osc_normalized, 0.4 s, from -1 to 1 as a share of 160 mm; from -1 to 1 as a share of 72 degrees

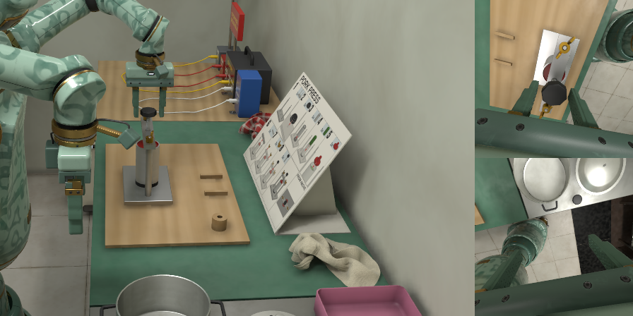R 279 -368 298, 0 0 -100, 0 -100 0, 110. L 425 199 225, 0 0 -100, -100 -3 0, 50. Base. Camera 329 -1328 875, 19 88 -45, 98 -17 8

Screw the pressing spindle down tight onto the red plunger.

[0.000, 0.000, 0.000, 0.000, 0.000, 0.000, -1.00, -0.001, 0.007, 0.005, -0.007, -0.006, 0.704, 0.09, 0.000, 0.000, 0.000]
